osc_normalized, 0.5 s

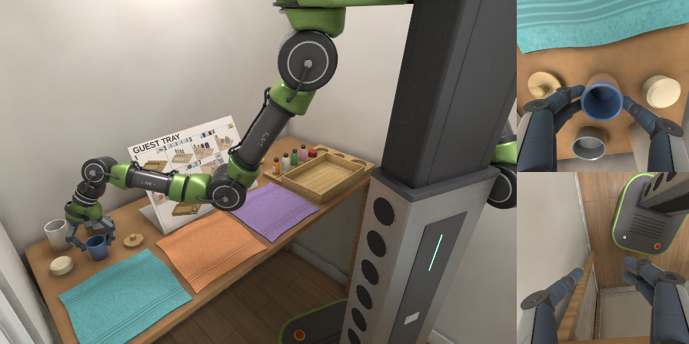R 167 -296 -12, 0 0 -100, -34 94 0, 55, tips 0 -37 146, 12 36 147, -12 36 147. L 304 765 50, 0 0 -100, -12 99 0, 49, tips 0 33 145, 12 -33 147, -12 -32 147. Base. Camera -519 574 677, 81 -32 -50, -38 -93 -2

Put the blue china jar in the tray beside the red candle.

[0.000, 0.000, 0.000, 0.000, 0.000, 0.000, 0.12, 0.000, 0.000, 0.000, 0.000, 0.000, 0.000, 0.000, 0.000, 0.000, -0.003, -0.002, 0.115, 0.000, 0.000, 0.000, 0.47, 0.000, -0.009, 0.000, 0.000, 0.022, -0.007, 0.000, 0.023, -0.007, 0.000, 0.000, 0.000]
